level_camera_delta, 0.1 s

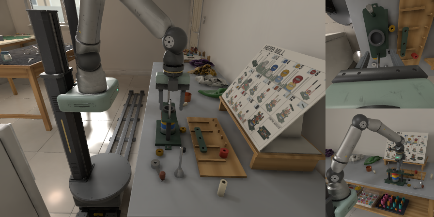R 39 292 567, 0 100 0, 100 0 -1, 60. Base. Camera 1240, 1 47 88, 100 -3 0

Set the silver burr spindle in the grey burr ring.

R507497452500502500500
